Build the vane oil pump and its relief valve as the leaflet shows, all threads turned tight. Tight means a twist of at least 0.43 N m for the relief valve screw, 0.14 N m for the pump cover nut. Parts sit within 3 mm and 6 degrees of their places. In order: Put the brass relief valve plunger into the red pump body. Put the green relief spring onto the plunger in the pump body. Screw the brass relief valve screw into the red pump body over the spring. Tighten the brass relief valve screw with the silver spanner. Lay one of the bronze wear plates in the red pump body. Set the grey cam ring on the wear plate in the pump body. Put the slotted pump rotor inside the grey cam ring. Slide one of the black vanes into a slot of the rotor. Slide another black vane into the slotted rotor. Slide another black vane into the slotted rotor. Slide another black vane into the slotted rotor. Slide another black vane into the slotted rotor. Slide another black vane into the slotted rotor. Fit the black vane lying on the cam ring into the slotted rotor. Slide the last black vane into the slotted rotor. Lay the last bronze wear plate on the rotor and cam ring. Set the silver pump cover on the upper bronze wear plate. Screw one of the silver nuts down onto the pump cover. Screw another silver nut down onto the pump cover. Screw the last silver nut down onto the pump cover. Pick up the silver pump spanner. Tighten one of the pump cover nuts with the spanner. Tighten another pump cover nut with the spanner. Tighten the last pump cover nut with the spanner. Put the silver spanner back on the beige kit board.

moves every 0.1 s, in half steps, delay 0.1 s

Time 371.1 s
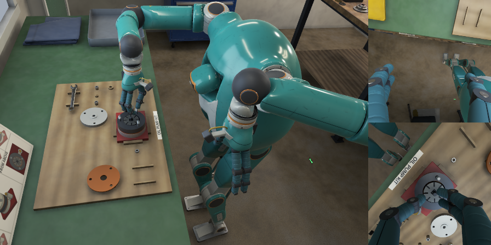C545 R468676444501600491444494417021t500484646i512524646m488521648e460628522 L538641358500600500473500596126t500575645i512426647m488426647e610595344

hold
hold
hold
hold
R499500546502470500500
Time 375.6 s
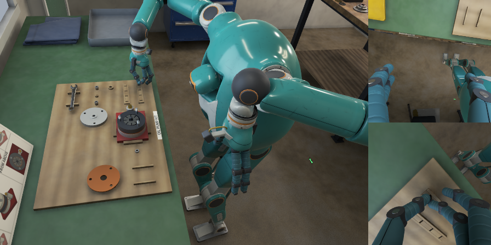C545 R465695513499600500587501450007t500493646i512531647m488504645e485625582 L538641358500600500473500596126t500575645i512426647m488426647e610595344

R505460416
R504464408
R505466406500502500500
R504466408e445502410
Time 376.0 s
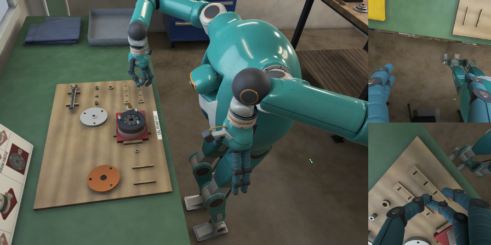C545 R466687495499600500587501450007t500493646i512531647m488504645e472629566 L538641357500600500473500596126t500575645i512426647m488426647e610595344

R505464406
R507466406
R507468406500502500500
R505468406
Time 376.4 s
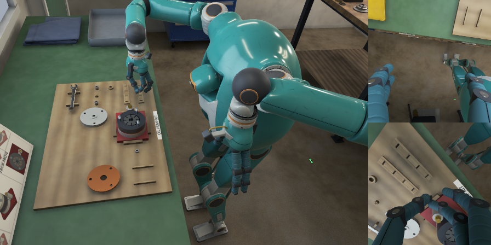C545 R467679474499600500586501450007t500493646i512531647m488504645e463628546 L538641357500600500473500596126t500575645i512426647m488426647e610595344

R505478406
R506490412
R503498444498502500500
R502500476
